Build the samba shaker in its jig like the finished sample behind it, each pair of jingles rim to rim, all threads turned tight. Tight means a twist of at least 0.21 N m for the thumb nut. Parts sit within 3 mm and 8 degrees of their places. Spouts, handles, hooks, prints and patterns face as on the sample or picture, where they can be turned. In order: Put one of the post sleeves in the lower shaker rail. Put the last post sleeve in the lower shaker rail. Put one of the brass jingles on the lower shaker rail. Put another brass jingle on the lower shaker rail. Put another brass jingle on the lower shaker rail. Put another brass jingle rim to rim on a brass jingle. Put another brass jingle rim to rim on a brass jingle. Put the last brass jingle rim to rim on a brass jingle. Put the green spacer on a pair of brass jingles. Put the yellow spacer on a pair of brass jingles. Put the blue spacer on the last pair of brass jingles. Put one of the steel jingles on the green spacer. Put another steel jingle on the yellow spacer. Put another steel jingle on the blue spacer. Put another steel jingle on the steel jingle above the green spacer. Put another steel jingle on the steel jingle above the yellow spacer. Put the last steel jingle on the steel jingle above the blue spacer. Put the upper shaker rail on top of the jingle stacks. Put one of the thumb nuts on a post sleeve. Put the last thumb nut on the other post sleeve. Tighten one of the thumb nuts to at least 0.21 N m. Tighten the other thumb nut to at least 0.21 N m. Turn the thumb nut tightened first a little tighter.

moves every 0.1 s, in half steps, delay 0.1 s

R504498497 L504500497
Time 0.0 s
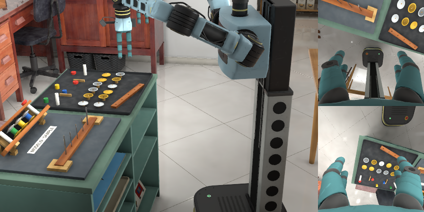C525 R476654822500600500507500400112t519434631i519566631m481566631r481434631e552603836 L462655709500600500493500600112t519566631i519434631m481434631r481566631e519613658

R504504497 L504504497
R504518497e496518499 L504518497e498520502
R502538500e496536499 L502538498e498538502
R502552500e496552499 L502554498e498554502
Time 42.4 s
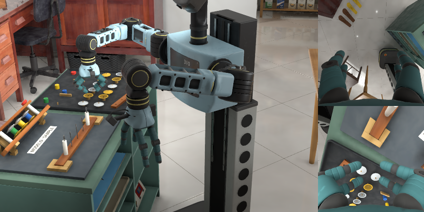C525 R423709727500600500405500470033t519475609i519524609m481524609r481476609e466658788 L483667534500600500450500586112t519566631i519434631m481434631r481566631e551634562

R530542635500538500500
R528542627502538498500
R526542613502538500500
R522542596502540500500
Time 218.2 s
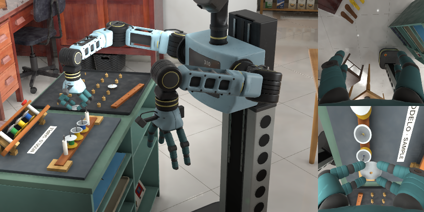C525 R414707677500600501402500521019t519482609i519518609m481519609r481482609e452650743 L502667530500600500449500586112t519566631i519434631m481434631r481566631e570633559

R507532427
R504534458
R502530481
R501518496
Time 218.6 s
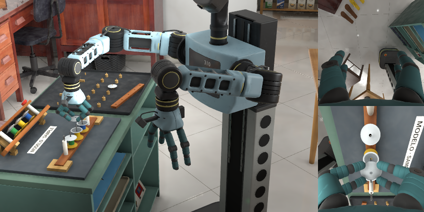C525 R416712662500600501402500521019t519482609i519518609m481519609r481482609e450652730 L502667530500600500449500586112t519566631i519434631m481434631r481566631e570633559

hold
hold
R500500502
hold
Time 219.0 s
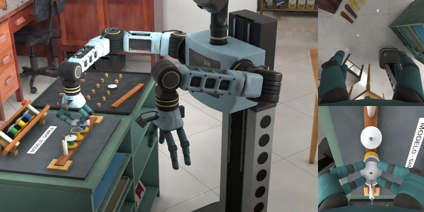C525 R416714661500600500402500521019t519482609i519518609m481519609r481482609e450652730 L502667530500600500449500586112t519566631i519434631m481434631r481566631e570633559

hold
hold
hold
R501500504
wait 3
R500502502
R500506502
R500514502
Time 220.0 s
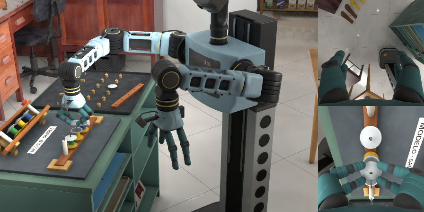C525 R415714662500600500402500521019t519482609i519518609m481519609r481482609e450652730 L502667530500600500449500586112t519566631i519434631m481434631r481566631e570633559

R502520502
R502524502
R502524502
R502520502
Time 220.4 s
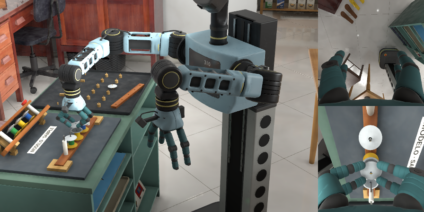C525 R415717662500600500402500521019t519482609i519518609m481519609r481482609e449654730 L502667530500600500449500586112t519566631i519434631m481434631r481566631e570633559

R500514502
R500510502
R501508504
R503506504t500500499i500500499m500499499r500501499
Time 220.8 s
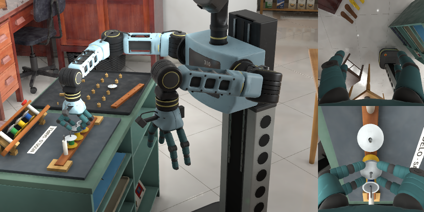C525 R415720662500600500402500521019t519482609i519518609m481519609r481482609e449655730 L502667530500600500449500586112t519566631i519434631m481434631r481566631e570633559

Rt500496500i500503500m500503500r500497500
Rt500493500i500506500m500505500r500494500
Ri500506501m500506501r500494501
Rm500504500
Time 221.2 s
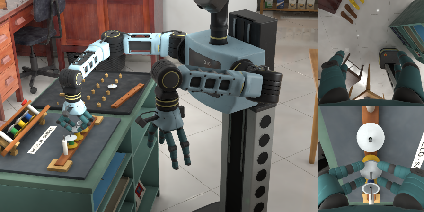C525 R415721662500600500402500521024t519479609i519520609m481520609r481480609e449655730 L502667530500600500449500586112t519566631i519434631m481434631r481566631e570633559

Ri500502500r500498500
Rm500501500
R500496502
R500486502
R502476502
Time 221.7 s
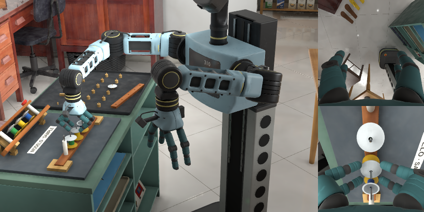C525 R415721662500600500402500521032t519476609i519524609m481524609r481476609e449655730 L502667530500600500449500586112t519566631i519434631m481434631r481566631e570633559

R502478502
hold
hold
hold
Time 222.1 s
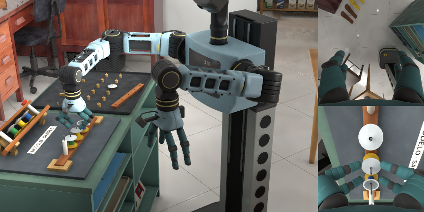C525 R415718662500600500402500521032t519476609i519524609m481524609r481476609e449654730 L502667530500600500449500586112t519566631i519434631m481434631r481566631e570633559

hold
R500490502
R501478504e502484500
R502462510
R507452523
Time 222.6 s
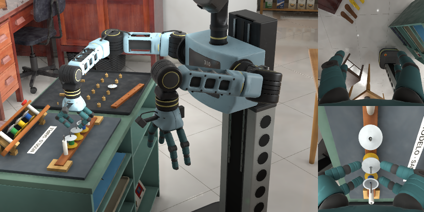C525 R415716662500600500402500521032t519476609i519524609m481524609r481476609e449654730 L502667530500600500449500586112t519566631i519434631m481434631r481566631e570633559

R511452553
R516460585
R520474618
R523484642
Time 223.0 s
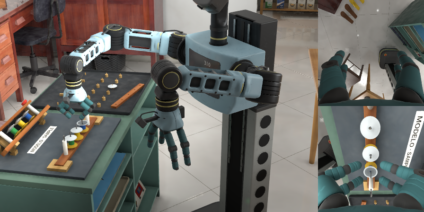C525 R417709669499600500402500521032t519475609i519524609m481524609r481476609e451650738 L502667530500600500449500586112t519566631i519434631m481434631r481566631e570634560

R527494658
R530500663
R530508665
R530514665
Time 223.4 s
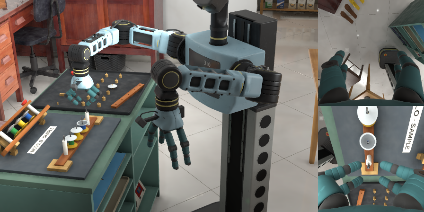C525 R420707693499600499402499521032t519475609i519524609m481524609r481476609e459652760 L502667531500600500449500586112t519566631i519434631m481434631r481566631e570634560

R530520665
R530524665
R530526665
R530526665
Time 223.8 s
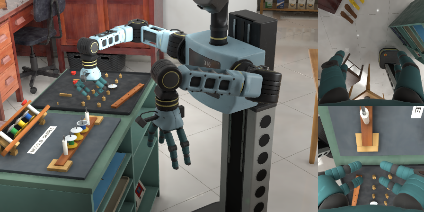C525 R425710721499600499402500521032t519475609i519524609m481524609r481476609e476658779 L502667531500600500449500586112t519566631i519434631m481434631r481566631e570634560

R530526665e607526551
R528526666e602526540
R528526664e598528531
R530528663
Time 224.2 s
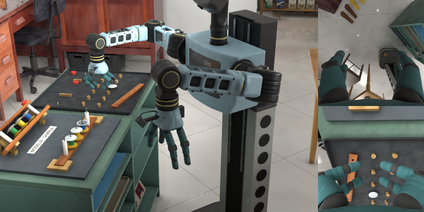C525 R429714748500600499402500521032t519475609i519524609m481524609r481476609e495662790 L502667531500600500449500586112t519566631i519434631m481434631r481566631e570633560

R529528661
R529526657
R526526646
R524526628e535506503
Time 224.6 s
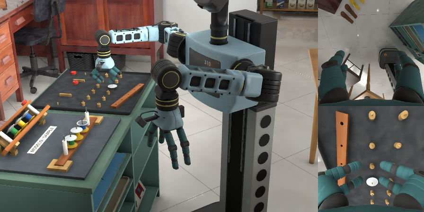C525 R434719775500600499402500521032t519475609i519524609m481524609r481476609e509665793 L502667531500600500449500586112t519566631i519434631m481434631r481566631e570633560

R519532600e525508501
R515538574
R509538545
R505530523
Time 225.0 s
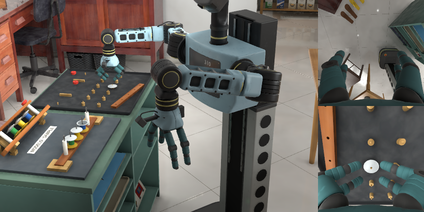C525 R437724793500600499402500521032t519475609i519524609m481524609r481476609e513666793 L502667531500600500449500586112t519566631i519434631m481434631r481566631e570633560

R504518507
R502508502
hold
hold
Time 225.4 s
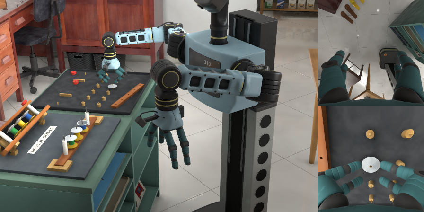C525 R437728796500600500402500521032t519475609i519524609m481524609r481476609e514666793 L502667531500600500449500586112t519566631i519434631m481434631r481566631e570633560

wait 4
R502498498
hold
hold
hold
R502510502
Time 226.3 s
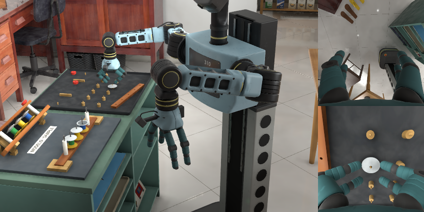C525 R437728796500600500402500521032t519475609i519524609m481524609r481476609e514666793 L502667531500600500449500586112t519566631i519434631m481434631r481566631e570633560

R504520501
R504528501
R502526500
R502520500
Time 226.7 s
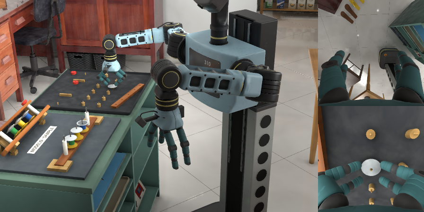C525 R438732796500600500402500521032t519475609i519524609m481524609r481476609e513666793 L502667531500600500449500586112t519566631i519434631m481434631r481566631e570633560

R502512500
hold
hold
hold
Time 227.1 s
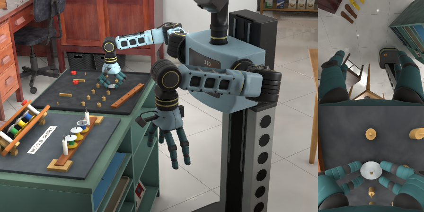C525 R438734796500600500402500521032t519475609i519524609m481524609r481476609e513666793 L502667531500600500449500586112t519566631i519434631m481434631r481566631e570633560

Rt500505500i500495500m500495500r500505500
hold
Rt500505500i500495500m500495500r500505500
Rt500505500i500495500m500495500r500505500
Rt500501500i500499500m500499500r500501500
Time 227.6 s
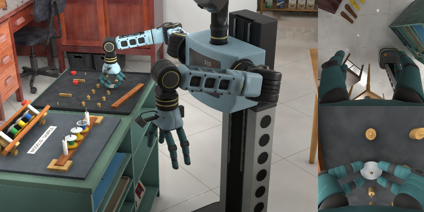C525 R438734796500600500402500521023t519481609i519520609m481520609r481480609e513666793 L502667531500600500449500586112t519566631i519434631m481434631r481566631e570633560

Rt500502499i500497499m500497499r500503499
Rt500502499i500497498m500497498r500503498
hold
Rr500503499
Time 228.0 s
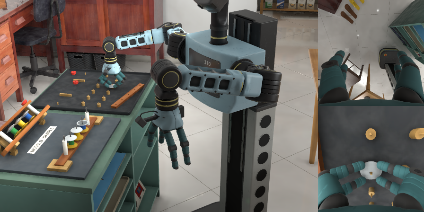C525 R438734796500600500402500521020t519482609i519518609m481518609r481482609e513666793 L502667531500600500449500586112t519566631i519434631m481434631r481566631e570633560

hold
hold
R502490500
R502480500
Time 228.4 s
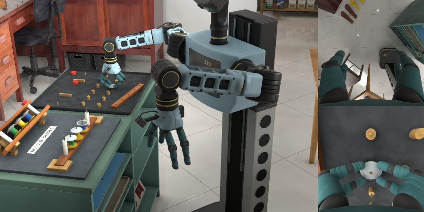C525 R438734796500600500402500521020t519482609i519518609m481518609r481482609e513666793 L502667531500600500449500586112t519566631i519434631m481434631r481566631e570633560

R501464496
R500450490e500500500
R497446464
R490448435
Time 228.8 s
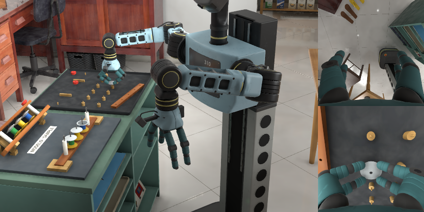C525 R437728795500600500402500521020t519482609i519518609m481518609r481482609e514666793 L502667531500600500449500586112t519566631i519434631m481434631r481566631e570633560

R485456399
R482464373
R478468353e448494495
R478470343e432494490
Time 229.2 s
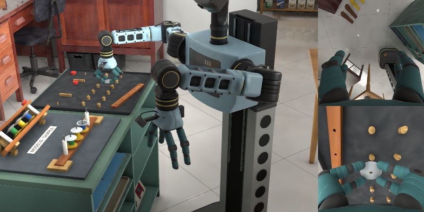C525 R435721778500600501402500521020t519482609i519518609m481518609r481482609e511665793 L502667531500600500449500586112t519566631i519434631m481434631r481566631e570633560

R476468335e417492483
R476468333
R476468333
R476468333
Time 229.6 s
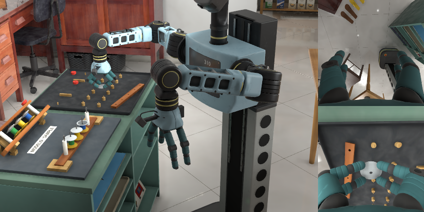C525 R430716751500600501402500521020t519482609i519518609m481518609r481482609e498663791 L502667531500600500449500586112t519566631i519434631m481434631r481566631e570633560

R475468332
R475468332
R475470332
R475470332
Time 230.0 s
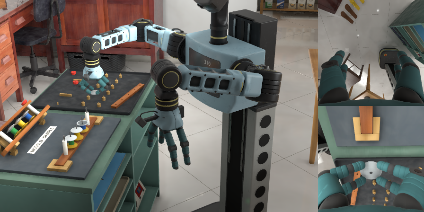C525 R426710723500600501402500521020t519482609i519518609m481518609r481482609e479658781 L502667531500600500449500586112t519566631i519434631m481434631r481566631e570633559

R476476333
R476482337e412466379
R479492349
R481500367
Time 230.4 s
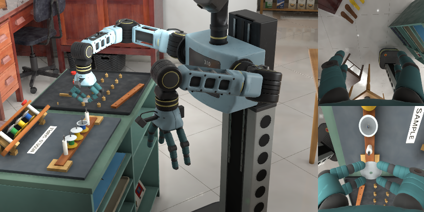C525 R421707695501600501402500521020t519482609i519518609m481518609r481482609e461653764 L502667531500600500449500586112t519566631i519434631m481434631r481566631e570633559

R485518397
R489532429
R494538460
R496532482
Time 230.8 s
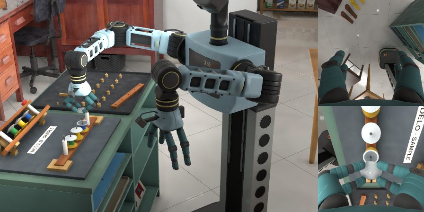C525 R419710678501600501402500521020t519482609i519518609m481518609r481482609e453650747 L502667530500600500449500586112t519566631i519434631m481434631r481566631e570633560

R499522496
hold
hold
hold
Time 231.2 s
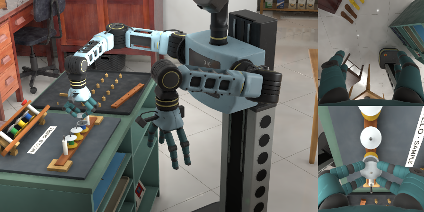C525 R419714677500600500402500521020t519482609i519518609m481518609r481482609e452652745 L502667530500600500449500586112t519566631i519434631m481434631r481566631e570633560

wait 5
R502504502
R502508502
R502516502
R500520502
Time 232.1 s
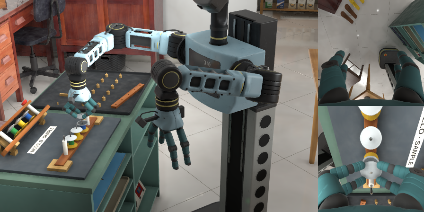C525 R419715677500600500402500521020t519482609i519518609m481518609r481482609e452652745 L502667530500600500449500586112t519566631i519434631m481434631r481566631e570633560

R500522502
R500522502
R502518502
R502514502
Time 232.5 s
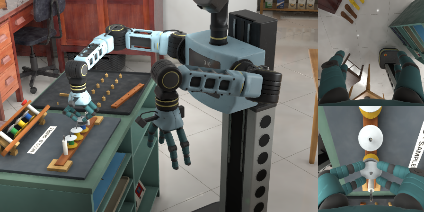C525 R418718677500600500402500521020t519482609i519518609m481518609r481482609e452654745 L502667530500600500449500586112t519566631i519434631m481434631r481566631e570633560

R502510502
R500510502i500497499
Rt500500499i500499499m500499499r500500499
Rt500496500i500503500m500503500r500497500
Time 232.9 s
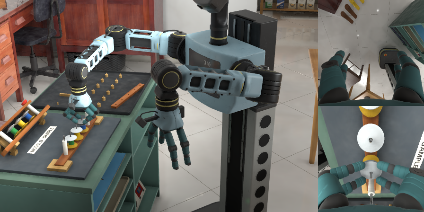C525 R419721677500600500402500521020t519482609i519518609m481518609r481482609e452654745 L502667530500600500449500586112t519566631i519434631m481434631r481566631e570633560

R502500502t500494500i500506500m500506500r500494500
Rt500494500i500507500r500494500
Rt500496500i500505500
Ri500502500r500498500
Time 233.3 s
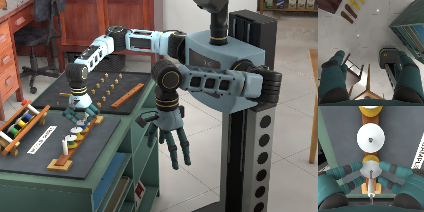C525 R419721677500600500402500521030t519477609i519523609m481523609r481477609e452655745 L502667530500600500449500586112t519566631i519434631m481434631r481566631e570633560

hold
R500496502
R500486502
R502476502
R502478502
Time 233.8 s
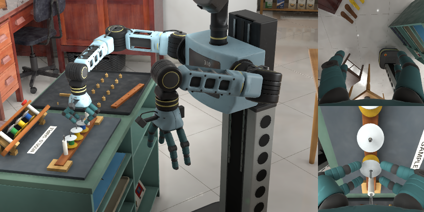C525 R418720677500600500402500521033t519475609i519524609m481524609r481476609e452655745 L502667530500600500449500586112t519566631i519434631m481434631r481566631e570633560

R502486502
hold
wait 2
Rt500499503i500502503m500502503r500498503
Rt500490513i500510513m500511513r500489513
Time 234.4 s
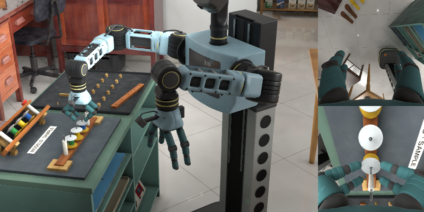C525 R419718677500600500402500521033t519475609i519524609m481524609r481476609e452654745 L502667530500600500449500586112t519566631i519434631m481434631r481566631e570633560

Rt500476520i500526521m500526521r500474521
Rt500464518i500534519m500534519r500466519
Rt500469511i500531512m500531512r500469512
Rt500481503i500518504m500518504r500482504
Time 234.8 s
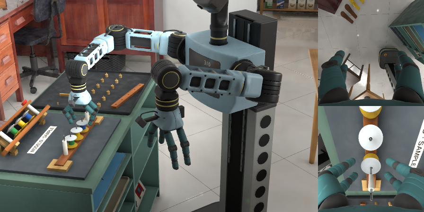C525 R419718677500600500402500521075t519454628i519545628m481545628r481455628e452654745 L502667530500600500449500586112t519566631i519434631m481434631r481566631e570633560

Ri500511500m500511500r500489500
hold
Rt500499500
R502496502t500512500i500488500m500488500r500512500
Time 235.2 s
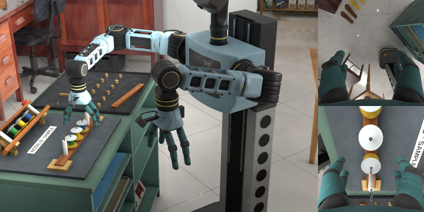C525 R419718677500600500402500521112t519435631i519565631m481565631r481435631e452654745 L502667530500600500449500586112t519566631i519434631m481434631r481566631e570633560

R502490502t500512500m500488500r500512500
R500478502i500488500m500488500r500512500e499486494
R500466502t500510499i500489499m500490499r500510499
R500454502t500511500i500489500m500489500r500511500
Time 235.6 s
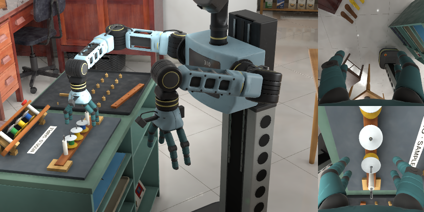C525 R419716677500600500402500521092t519446631i519554631m481555631r481445631e452653746 L502667530500600500449500586112t519566631i519434631m481434631r481566631e570633560

R503440504t500511500i500488500m500489500r500511500
R510436516500502500500t500512500i500488500m500488500r500512500
R519442543500504500500t500511500i500488500m500489500r500511500
R532458573500506500500t500511500i500488500m500489500r500512500
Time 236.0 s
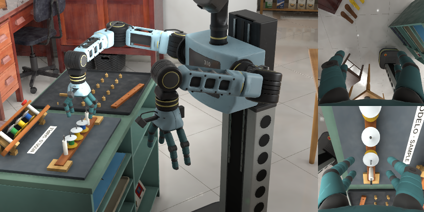C525 R419707678500600500402500521068t519458631i519542631m481543631r481457631e453650747 L502667530500600500449500586112t519566631i519434631m481434631r481566631e570633559

R541478600t500512500i500488500m500488500r500512500
R546492615500506500500t500505500i500495500m500489500r500511500
R550504622502506498500t500505500i500495500m500495500r500505500
R550514624502506498500t500501500i500498500
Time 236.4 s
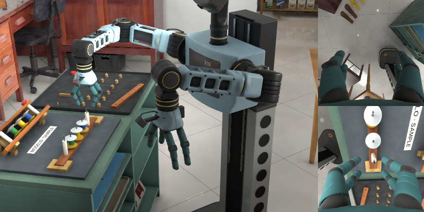C525 R425702692499600499403499524042t519471631i519530631m481531631r481470631e460651761 L502667530500600500449500586112t519566631i519434631m481434631r481566631e570633559

R550520622502506498500t500506499i500492499m500494499r500506499
R552526622502506498500t500502500i500497500m500497500r500502500
R552528622502508500500t500505498i500493498m500492498r500508498
R552530624t500499500i500501500m500501500r500499500
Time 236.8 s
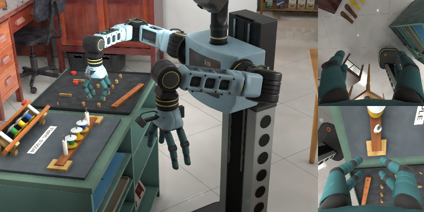C525 R432705712499600499404500527034t519475631i519525631m481526631r481475631e473656777 L502667531500600500449500586112t519566631i519434631m481434631r481566631e570633560

R550528624502506500500m500501500r500499500e615538560
R552528622502506498500e621540552
R552528622502508498500e620538538
R551530620e622536528
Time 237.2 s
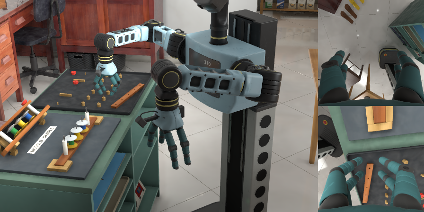C525 R441710733499600500405499531034t519475631i519525631m481525631r481475631e493662789 L502667531500600500449500586112t519566631i519434631m481434631r481566631e570633559

R550530620502506500500
R549528617502506500500
R547528609502508500500
R540526596
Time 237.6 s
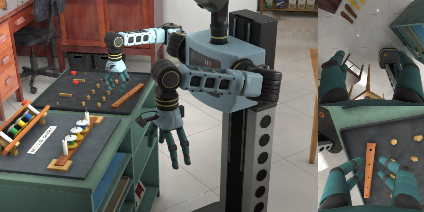C525 R449715753499600499406500534035t519474631i519526631m481526631r481474631e514668793 L502667531500600500449500586112t519566631i519434631m481434631r481566631e570633559

R535530581502506500500e568508494
R528532564502506500500
R520536545502506500500
R512534528502506500500
